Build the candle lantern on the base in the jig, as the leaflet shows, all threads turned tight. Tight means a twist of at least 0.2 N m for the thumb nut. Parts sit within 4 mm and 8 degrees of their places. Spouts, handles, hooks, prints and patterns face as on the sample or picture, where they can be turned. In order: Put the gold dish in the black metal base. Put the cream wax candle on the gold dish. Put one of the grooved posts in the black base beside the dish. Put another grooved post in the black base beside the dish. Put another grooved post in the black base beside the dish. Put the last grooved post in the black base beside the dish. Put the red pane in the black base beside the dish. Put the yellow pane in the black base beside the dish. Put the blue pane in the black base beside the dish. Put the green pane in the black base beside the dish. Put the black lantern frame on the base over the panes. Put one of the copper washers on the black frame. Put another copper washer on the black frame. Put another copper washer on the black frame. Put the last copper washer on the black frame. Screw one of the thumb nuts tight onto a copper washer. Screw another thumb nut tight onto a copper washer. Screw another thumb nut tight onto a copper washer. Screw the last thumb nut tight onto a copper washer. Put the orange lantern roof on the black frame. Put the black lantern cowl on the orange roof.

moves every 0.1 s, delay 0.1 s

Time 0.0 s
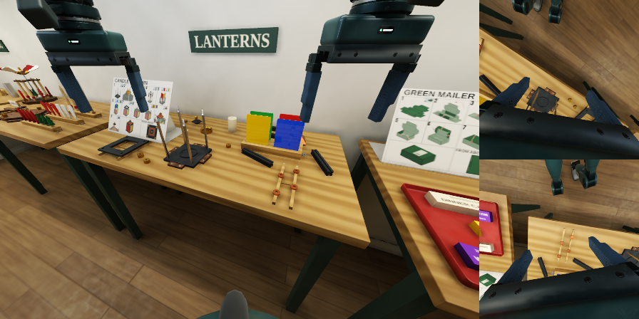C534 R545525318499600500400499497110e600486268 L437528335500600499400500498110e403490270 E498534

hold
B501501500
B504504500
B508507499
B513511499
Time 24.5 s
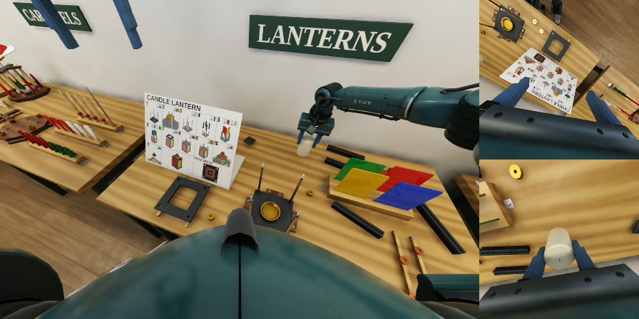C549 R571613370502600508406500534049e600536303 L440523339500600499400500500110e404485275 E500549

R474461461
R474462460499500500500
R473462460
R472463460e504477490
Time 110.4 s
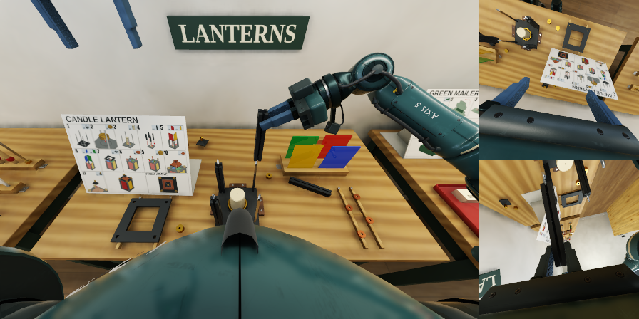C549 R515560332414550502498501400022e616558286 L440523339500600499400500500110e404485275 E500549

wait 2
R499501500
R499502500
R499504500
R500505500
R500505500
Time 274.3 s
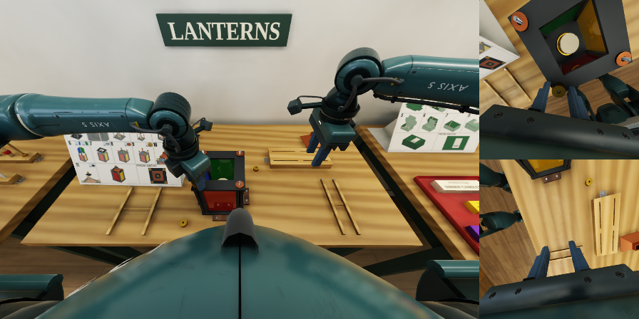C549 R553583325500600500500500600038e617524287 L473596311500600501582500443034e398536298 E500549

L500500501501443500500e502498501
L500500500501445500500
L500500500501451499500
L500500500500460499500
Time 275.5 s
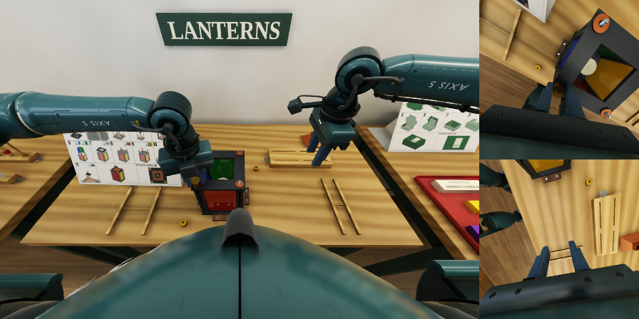C549 R553582324500600500500500600038e617524287 L473596311499600500598501521023e399535299 E500549

L500500500499551500500
L500500500499552501500
L500500500500552501500e500497500
L500500500499552501500
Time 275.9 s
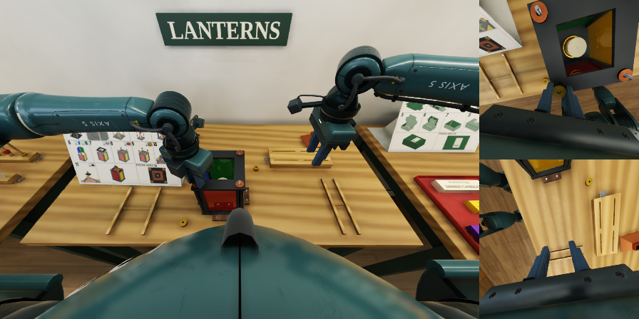C549 R553582324500600500500500600038e617524287 L472596312500600501590501455022e399536299 E500549

L500500500499552501500
L500500500500552501500
L500500500500552501500
L501499500499552502500e501498502
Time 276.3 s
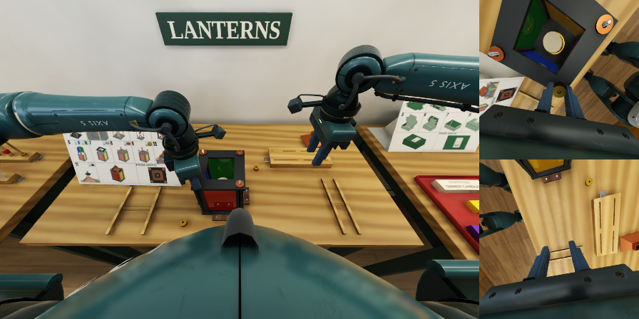C549 R553582324500600500500500600038e617524286 L472595311500600501522501402022e398535298 E500549

L501499500499552502500
L501499500500552501500
L501499500500552501500e500496500
L500499500499551501500
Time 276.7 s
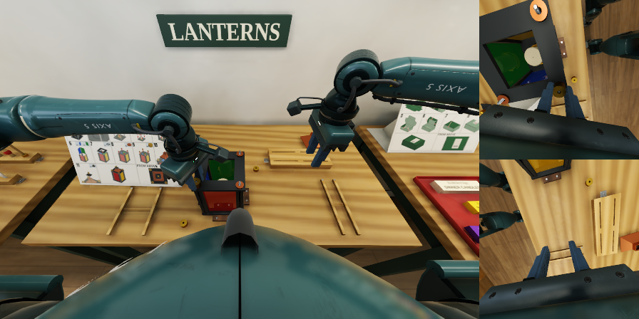C549 R553583324500600500500500600038e617524287 L473597312500600501446501416022e399537298 E500549

L500499500499546501500
L500499500499539501500
L500499499499532501500
L500499499500527501500
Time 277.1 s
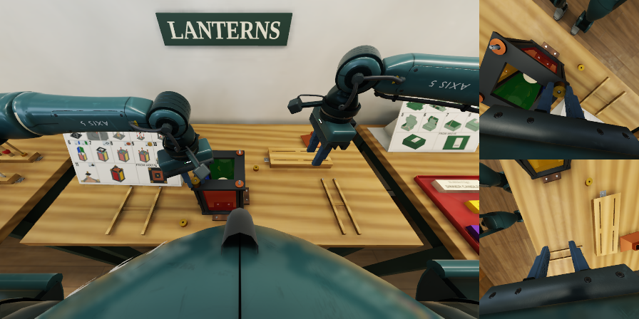C549 R553582324500600500500500600038e617524286 L473596312500600501408501460022e398535298 E500549

L500499499500520501500
L500500500500496500500
hold
hold
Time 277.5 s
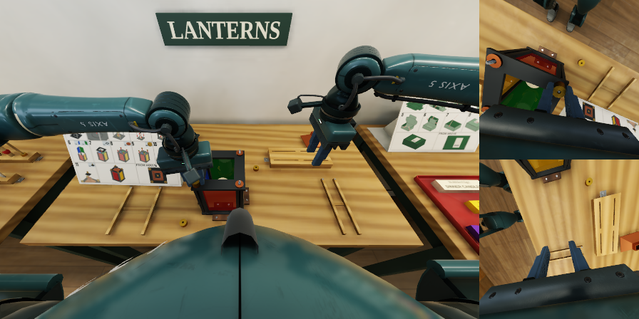C549 R553582324500600500500500600038e617524286 L472596312500600501402501480022e398536298 E500549

hold
hold
L500500500500504500500
L500500500500508500500
L500500500500507500500
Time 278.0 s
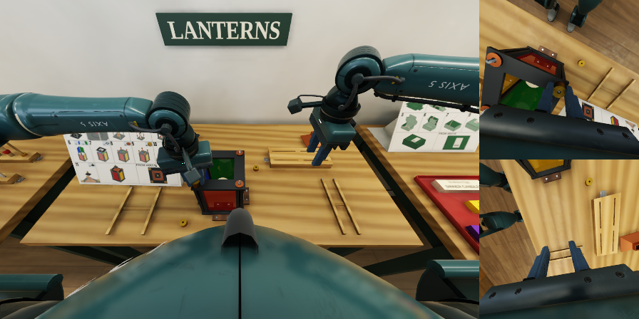C549 R553582324500600500500500600038e617524287 L472596312500600501402501480022e398536298 E500549

hold
hold
L500500500500507500500
L500500500500512500500
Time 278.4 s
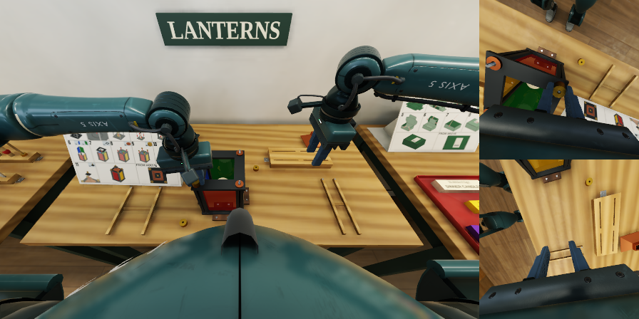C549 R553582324500600500500500600038e617524287 L472596312501600501401501485022e398536298 E500549

hold
L500500500500503500500
hold
hold
L500500500500502500518
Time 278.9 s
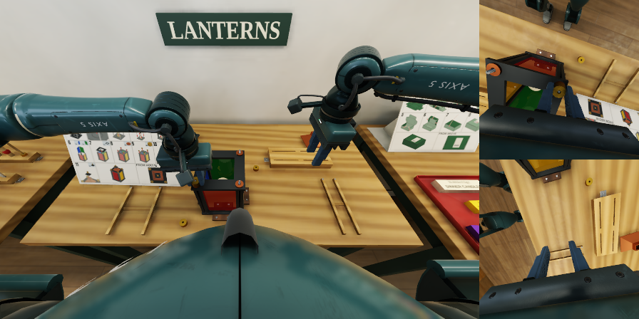C549 R553582324500600500500500600038e617524287 L472596312501600501400501494022e398536298 E500549

hold
hold
hold
hold
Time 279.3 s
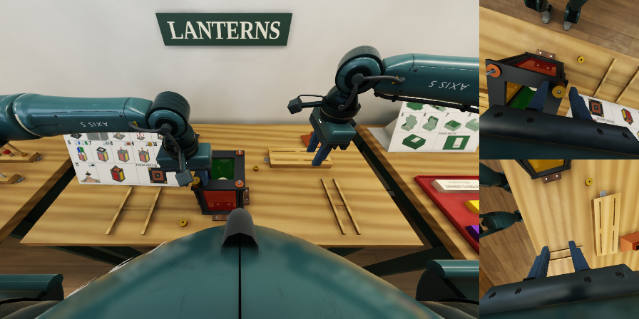C549 R553582324500600500500500600038e617524287 L472596312501600501400501495040e398536298 E500549

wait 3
L500493500
L500486499500499500500
L498477498500493500500
L495473497500486501500
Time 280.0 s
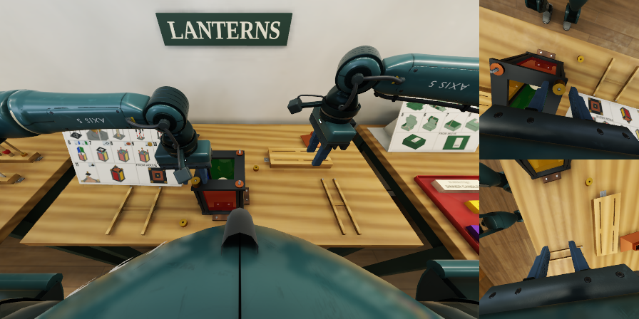C549 R553582324500600500500500600038e617524286 L472593311501600501400501495040e398535298 E500549

L490477494500480501500
L486486491500476500500e487489488
L484495490500474500500
L484501490499473500500
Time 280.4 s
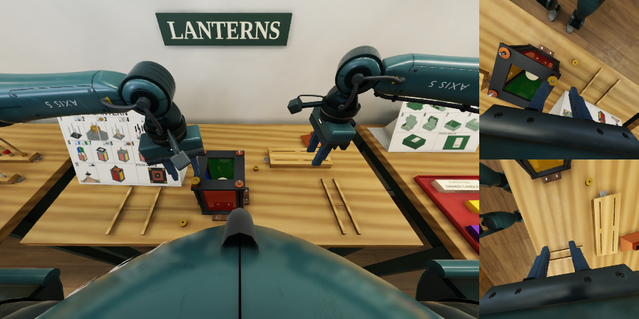C549 R553582324500600500500500600038e617524286 L468583309500600501406500467040e394529294 E500549

L485507491499472500500
L487513492500470500500
L490519493500466500500
L491521494500463500500
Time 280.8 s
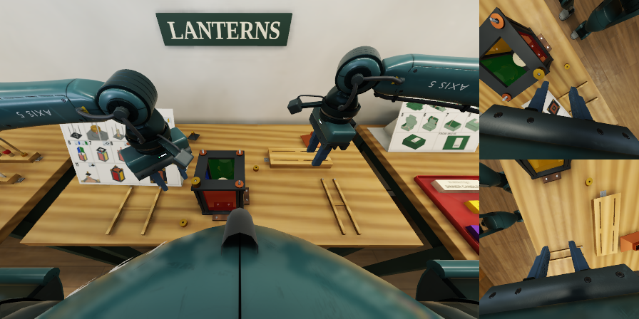C549 R553582324500600500500500600038e617524287 L462586305499600500428500430040e389531289 E500549

L493522495500461500500e494507494
L494523496500460500500
L495523497500460500500
L496523497500461500500
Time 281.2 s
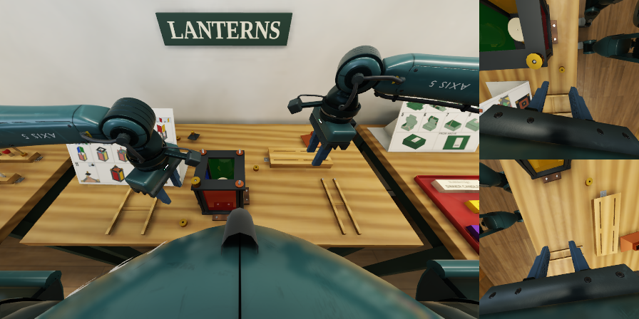C549 R553582324500600500500500600038e617524287 L459595303499600500479499402040e386534286 E500549

L496523497500461500500
L497525498501460500500
L496527498501460500500
L496529497500460500500e497514496
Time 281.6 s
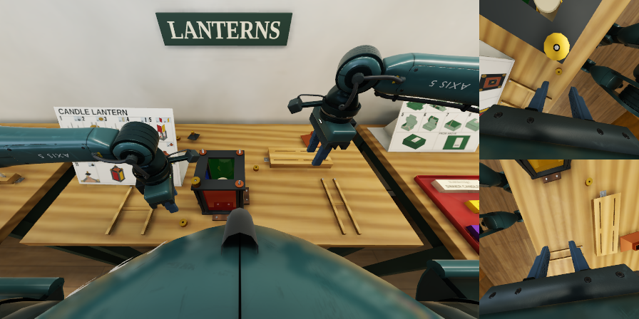C549 R553582324500600500500500600038e617524286 L457605301499600499531499405040e385540285 E500549

L496532497500460500500e499514497
R500500500 L496534498501463500500e500516497
L497536498501471500500e500518497
L498535498500480500500e502517499
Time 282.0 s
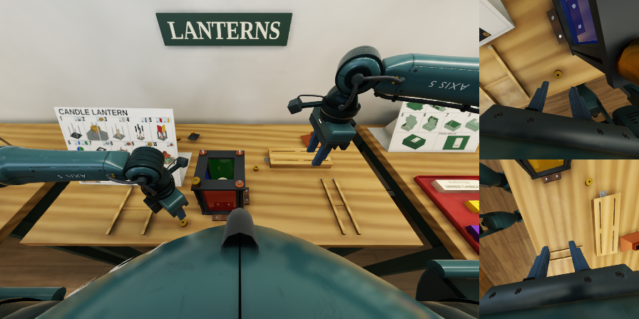C549 R553582324500600500500500600038e617524287 L455620300500600499583500444040e384547284 E500549

L499529499500490500500
L500521500
L501511500
hold
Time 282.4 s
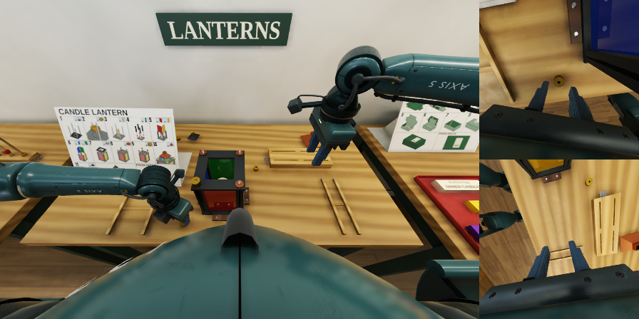C549 R553582324500600500500500600038e617524286 L455633300500600499592500461040e385554284 E500549

L500500500
hold
L500501500
L499509500
L499517501
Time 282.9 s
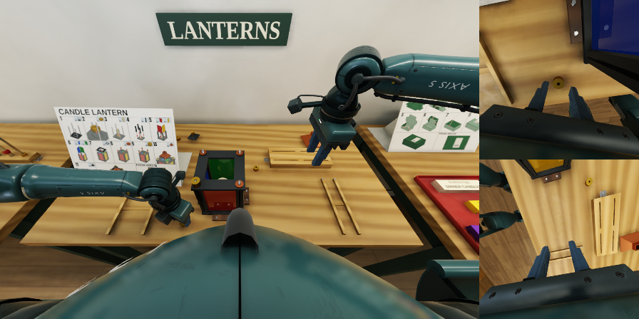C549 R553582325500600500500500600038e617524287 L455635300500600499592500461040e386554284 E500549

L499517501
L500513500
L501507499
hold
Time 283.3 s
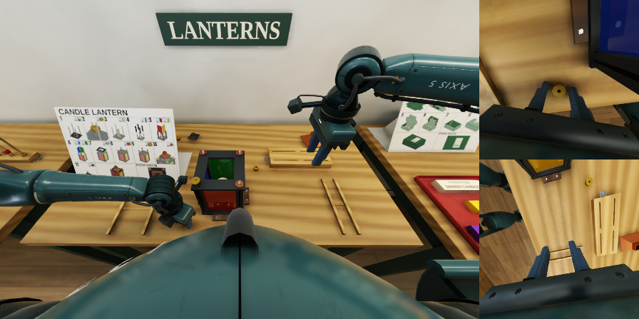C549 R553582324500600500500500600038e617524286 L454641300500600499592499461040e387558284 E500549

hold
L499500501501500500460
hold
L500500500
hold
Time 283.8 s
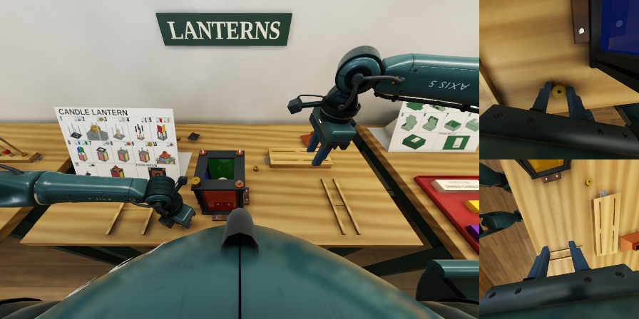C549 R553582324500600500500500600038e617524287 L454642300500600500592500461027e387558284 E500549

hold
hold
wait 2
R500487500 L500494500
R501475500 L500485500
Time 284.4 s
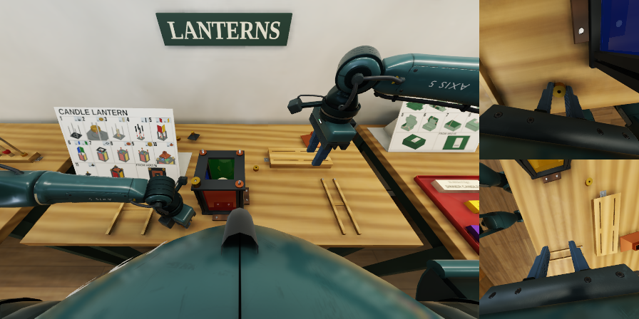C549 R553582324500600500500500600038e617524287 L454642300500600500592500461022e387558284 E500549

R501471500 L500472500
R501474500 L500461500
R500485500 L503450501e495475501
L507444501
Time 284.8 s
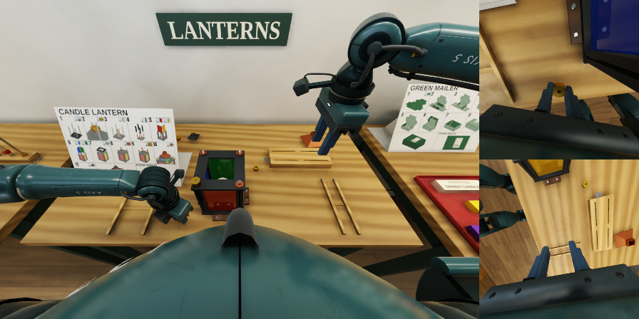C549 R553572325500600500500500600038e617520286 L454633300500600500592500461022e384553283 E500549

R500500500 L512443502
L517444503499499500500
L523445504499494500500
Re500500500 L527447504500488501500e523473524
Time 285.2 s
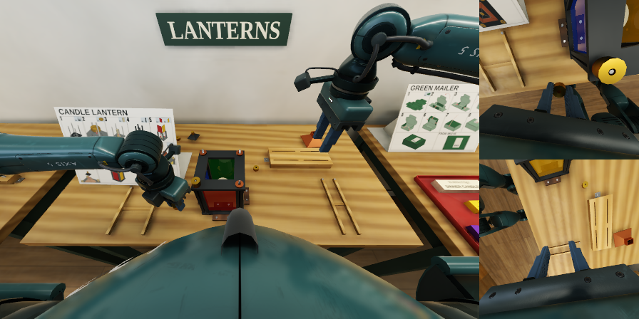C549 R553570324500600500500500600038e617519286 L459605301500600500592500461022e386542286 E500549

L532454505500480501500e529472527
L538462506500472500500e537476528
L546478508500468500500e544483530
L552495509501466500500
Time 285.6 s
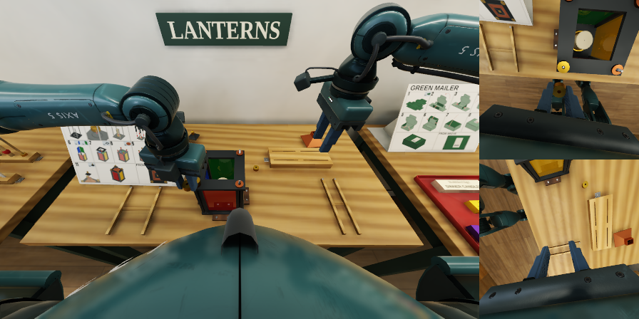C549 R553570324500600500500500600038e616519286 L471586303499600500599501483022e398531298 E500549

L554508509501466500500
L553515508501469499500
L542516507501477499500
L529513505501486499500
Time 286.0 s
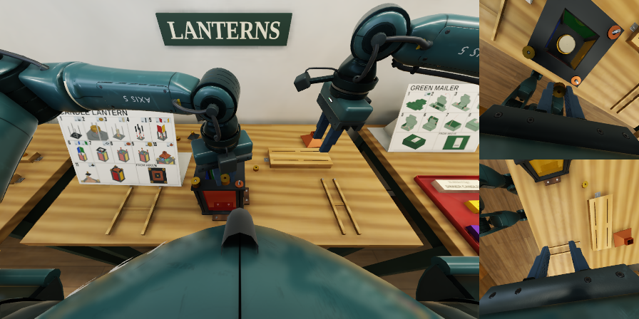C549 R553570324500600500500500600038e616519286 L496586307499600499593501538022e422529310 E500549

L514508503
L504503501
hold
L500500500500500500500
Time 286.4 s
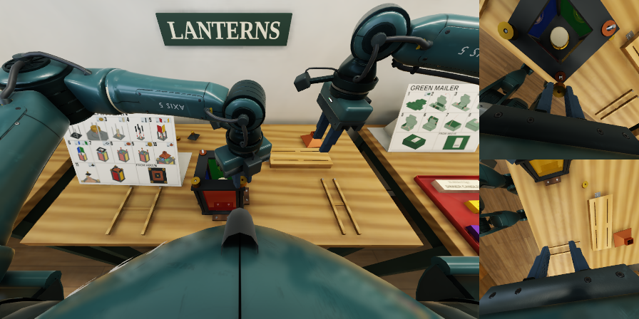C549 R553570324500600500500500600038e617519286 L504590308500600500587500549022e429531312 E500549

hold
L499501501
L498501503
L498501504
L498502504
L498502503500500499500
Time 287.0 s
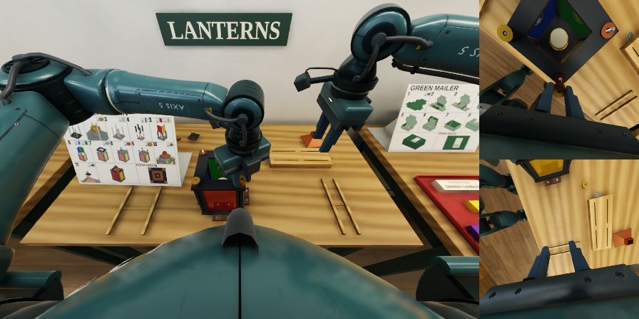C549 R553570324500600500500500600038e617519286 L504590309500600500587500549022e429531312 E500549

L498502503
L498501504
L498502504
L499503502
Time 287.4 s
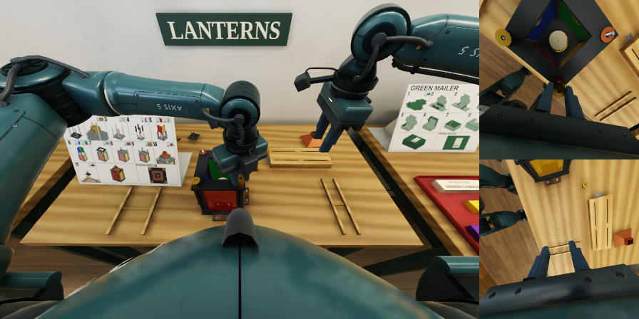C549 R553570324500600500500500600038e617519286 L503591311501600500587499549022e427532312 E500549

L500504500
L500505500
L500506500
L500506500
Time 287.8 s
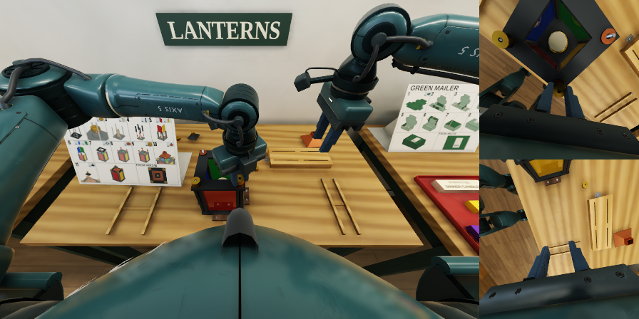C549 R553570324500600500500500600038e617519286 L503593311501600500587500549022e427533312 E500549

L500505500
hold
hold
L500501500500517500500
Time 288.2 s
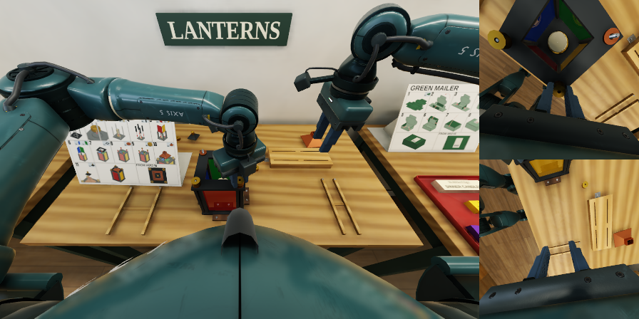C549 R553570324500600500500500600038e617519286 L503595311501600500587500549022e427534312 E500549

L500501500500535500500
L500501500500548500500
L500501500500556500500
L500501500500559500500e502500500
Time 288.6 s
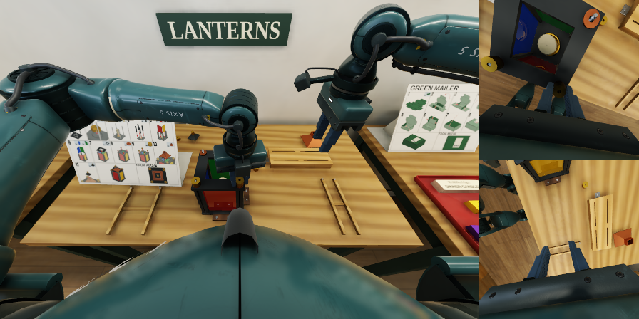C549 R553570325500600500500500600038e617519286 L503595311501600500600499507022e427534312 E500549

L501501500500559500500
L501501500500559501500
L501501500500559501500
L501501499500559500500
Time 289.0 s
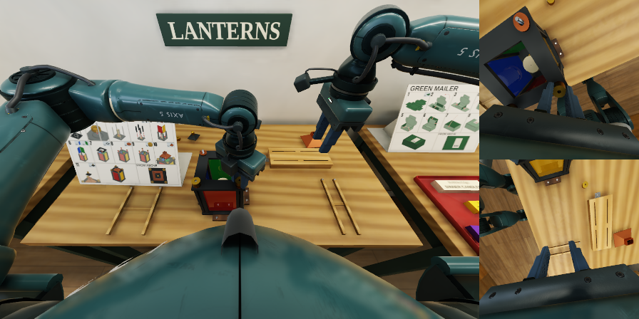C549 R553570325500600500500500600038e617519286 L503595311501600500576499435022e427535312 E500549

L501501499500559500500
L501501499500559501500
L501501499500559501500
L501501499500559500500
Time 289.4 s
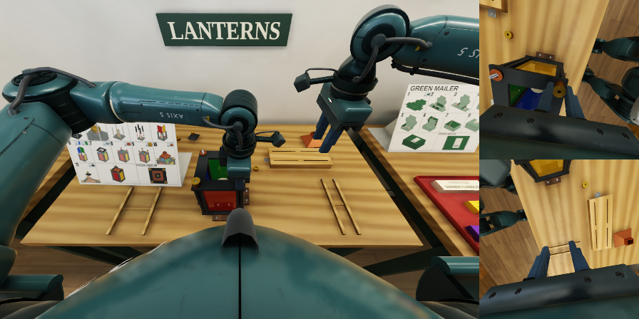C549 R553570324500600500500500600038e617519285 L503595311501600500497500400022e427536312 E500549

L501501499499559500500
L501501499499559501500e500497500
Re500499499 L501501499500559500500
L501501499500559501500
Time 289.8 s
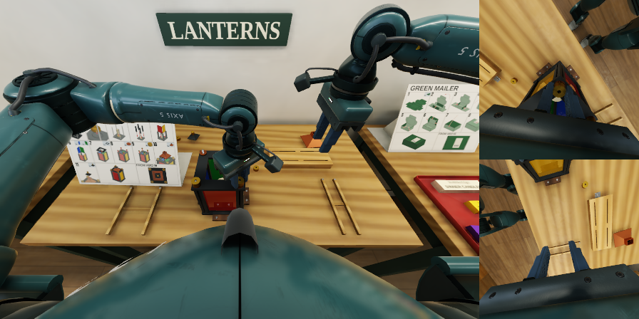C549 R553570324500600500500500600038e617520285 L503595311501600500421501439022e427535312 E500549

L501501499500559501500
L501501499499559501500
L500501499499559501500
L500500499500559501500
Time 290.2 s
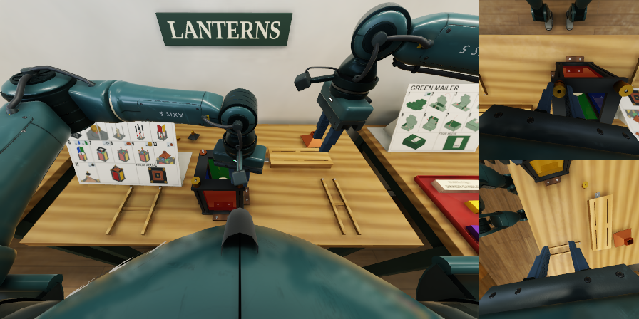C549 R553570324500600500500500600038e617519285 L503594311501600500406501534022e427535312 E500549

L500500499500558501500
L500500499500551501500
L500500499500542501500
L500500499500525501500
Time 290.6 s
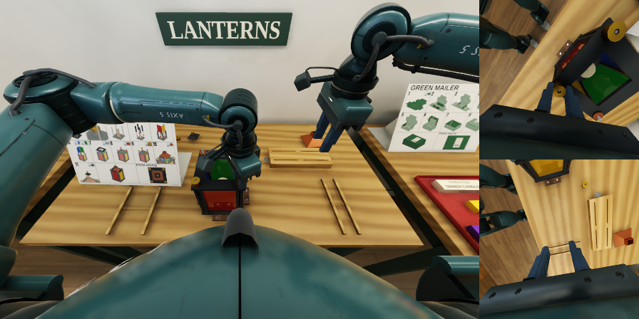C549 R553570324500600500500500600038e616519285 L503594311501600500463501593022e427536312 E500549

hold
hold
hold
L500500499500483500512
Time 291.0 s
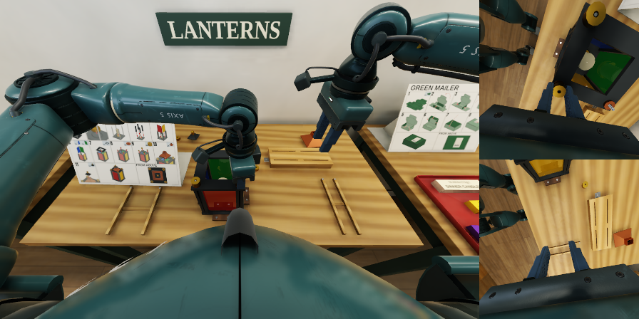C549 R553570324500600500500500600038e616519285 L503594311501600500484501599022e427536312 E500549

L500500499500466500500
L500501499500454500500
L500501499500446500500
L500501499500443500500e501496500
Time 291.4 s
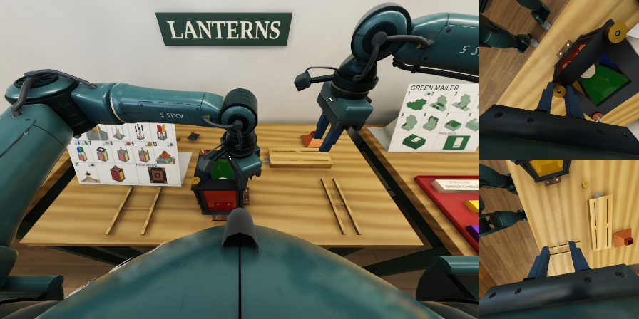C549 R553570324500600500500500600038e616519285 L503594311501600500445501583022e427536312 E500549

L500501499500443500500
L501499500500443500500
L500500500500444499500
L500500500500444499500
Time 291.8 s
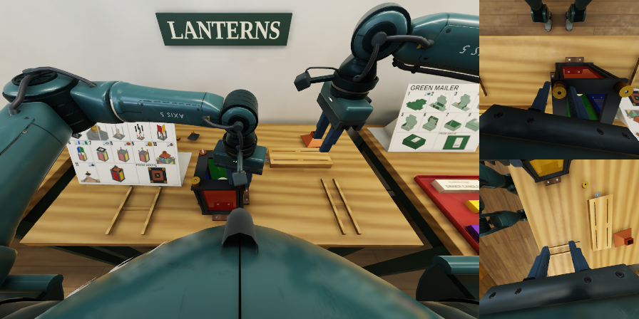C549 R553570324500600500500500600038e616519285 L503595311501600499401501513034e427536312 E500549

L500500500500444500500
L500500501500444500500
L500500501500444500500
L500500500500444499500
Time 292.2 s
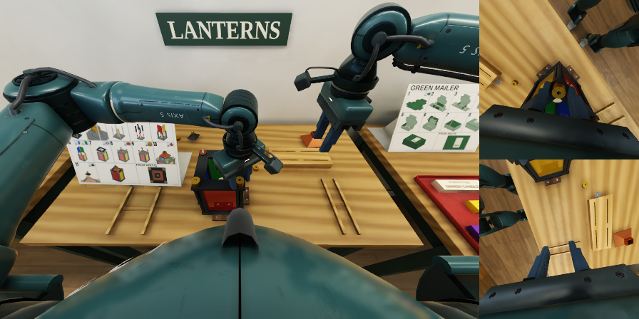C549 R553570324500600500500500600038e616519285 L503595311501600500425500434034e427536312 E500549

L500500500500444499500e501497500
Re500500500 L500500500500444500500
L500501500500444500500e502498500
L500500500500444500500
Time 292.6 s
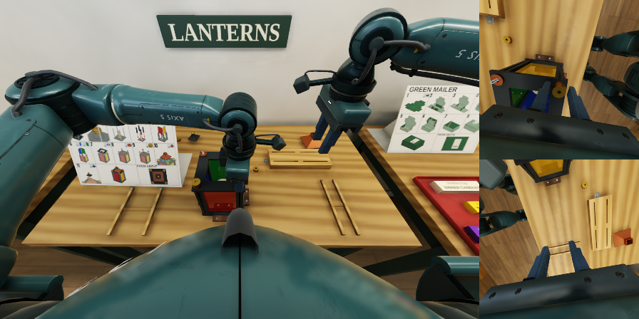C548 R553571325500600500500500600038e617519286 L503596311501600500500500400034e427536312 E500549

L500499500500444500500
L499500499500444500500
L500500500500444500500
L500500501500444500500
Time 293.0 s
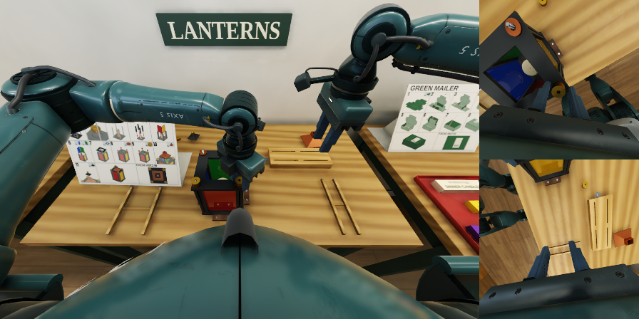C549 R553570325500600500500500600038e617519285 L503595311501600500575499434034e427535312 E500549

L500500500500444500500
L500500500500444500500e501497500
L500500500500444500500
L500500500500444500500
